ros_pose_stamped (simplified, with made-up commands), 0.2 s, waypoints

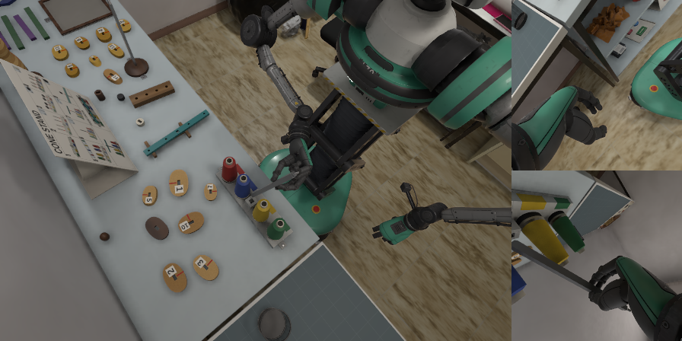R 413 53 984, 99 8 15, -4 96 -26, 8, tips 15 34 124, 24 56 125, 6 57 125, -10 43 56, -22 41 51. L 118 364 716, -33 7 -94, -91 24 33, 30, tips 15 -24 124, 24 -69 125, 7 -69 126, -10 -40 66, -22 -39 59. Base. Camera 681 206 1698, -31 -28 -91, -78 62 7
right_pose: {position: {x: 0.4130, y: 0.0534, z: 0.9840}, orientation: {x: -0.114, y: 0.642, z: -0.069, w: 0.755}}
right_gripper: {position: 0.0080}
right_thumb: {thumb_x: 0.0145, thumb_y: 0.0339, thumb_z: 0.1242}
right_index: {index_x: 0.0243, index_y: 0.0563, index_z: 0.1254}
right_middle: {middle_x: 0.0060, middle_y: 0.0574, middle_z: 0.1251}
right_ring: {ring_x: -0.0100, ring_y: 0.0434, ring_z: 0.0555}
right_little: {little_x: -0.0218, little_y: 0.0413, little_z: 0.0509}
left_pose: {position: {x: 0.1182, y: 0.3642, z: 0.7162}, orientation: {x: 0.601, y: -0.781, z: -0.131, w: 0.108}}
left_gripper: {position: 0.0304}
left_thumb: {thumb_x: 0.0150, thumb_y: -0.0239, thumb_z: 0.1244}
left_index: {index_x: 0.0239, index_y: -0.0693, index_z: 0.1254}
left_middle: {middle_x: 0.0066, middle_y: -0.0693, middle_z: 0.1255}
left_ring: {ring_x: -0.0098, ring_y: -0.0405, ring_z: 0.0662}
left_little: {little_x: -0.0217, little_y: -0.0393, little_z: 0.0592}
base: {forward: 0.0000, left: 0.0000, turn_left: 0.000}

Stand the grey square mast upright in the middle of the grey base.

right_pose: {position: {x: 0.4129, y: 0.0537, z: 0.9797}, orientation: {x: -0.117, y: 0.618, z: -0.072, w: 0.774}}
right_gripper: {position: 0.0000}
right_thumb: {thumb_x: 0.0160, thumb_y: 0.0491, thumb_z: 0.1192}
right_index: {index_x: 0.0222, index_y: 0.0471, index_z: 0.1218}
right_middle: {middle_x: 0.0062, middle_y: 0.0510, middle_z: 0.1217}
right_ring: {ring_x: -0.0101, ring_y: 0.0428, ring_z: 0.0556}
right_little: {little_x: -0.0211, little_y: 0.0405, little_z: 0.0517}
left_pose: {position: {x: 0.1180, y: 0.3641, z: 0.7163}, orientation: {x: 0.601, y: -0.781, z: -0.131, w: 0.108}}
left_gripper: {position: 0.0308}
left_thumb: {thumb_x: 0.0148, thumb_y: -0.0240, thumb_z: 0.1244}
left_middle: {middle_x: 0.0066, middle_y: -0.0694, middle_z: 0.1255}
left_ring: {ring_x: -0.0098, ring_y: -0.0405, ring_z: 0.0659}
left_little: {little_x: -0.0215, little_y: -0.0393, little_z: 0.0593}
base: {forward: -0.0001, left: 0.0001, turn_left: 0.000}
